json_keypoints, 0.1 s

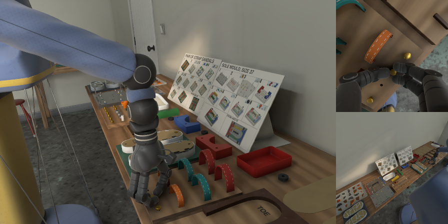R 634 -709 -7, 0 0 -100, -65 -76 0, 4, tips 0 -15 159, 15 12 160, -15 11 160. Base. Camera 672 -1405 474, 3 95 -32, 99 -7 -9
{"arm": {"points": [634.4, -708.5, 112.7, 641.9, -699.8, -7.4, 626.4, -718.1, -7.3], "thumb": [0.0, -15.5, 158.5], "index": [15.2, 11.5, 159.9], "middle": [-15.2, 10.6, 159.9]}, "base": [0.0, 0.0, 0.000]}

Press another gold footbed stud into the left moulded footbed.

{"arm": {"points": [634.7, -708.3, 117.2, 641.1, -700.9, -2.9, 627.8, -716.6, -2.8], "thumb": [0.0, -13.2, 157.4], "index": [15.2, 9.7, 159.5], "middle": [-15.2, 9.4, 159.5]}}
